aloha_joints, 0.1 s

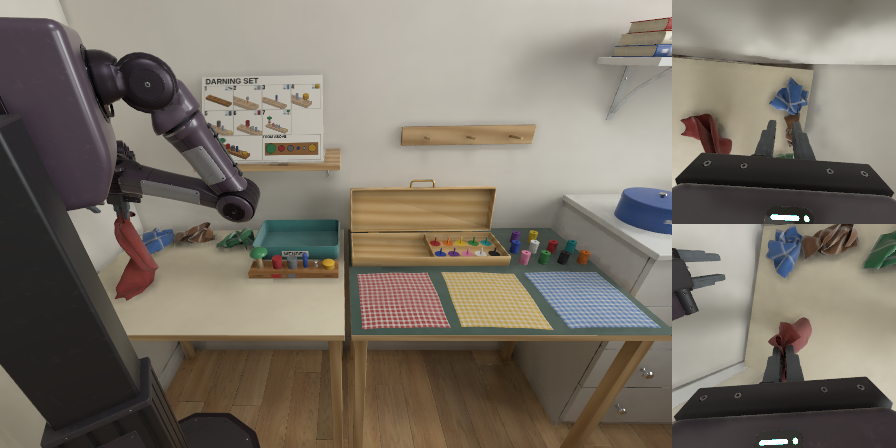R joints 0 28 -56 134 58 -91 21, 353 -69 1090, 37 17 -91, -24 -93 -28, 6. L joints 7 -6 -15 99 -20 -78 95, 546 22 1059, 43 -26 -87, 75 -44 50, 22. Torso joints 945. Base. Camera -652 -230 1482, 77 -42 -48, -48 -87 -2
[0.126, -0.104, -0.262, 1.728, -0.348, -1.357, 1.653, 0.20, -0.004, 0.491, -0.974, 2.346, 1.017, -1.584, 0.360, 0.05, 0.945, 0.000, 0.000, 0.000]

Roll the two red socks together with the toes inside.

[0.126, -0.104, -0.261, 1.728, -0.348, -1.357, 1.653, 0.20, -0.297, 0.247, -0.659, 2.344, 1.086, -1.531, -0.131, 0.00, 0.944, 0.000, 0.000, 0.000]
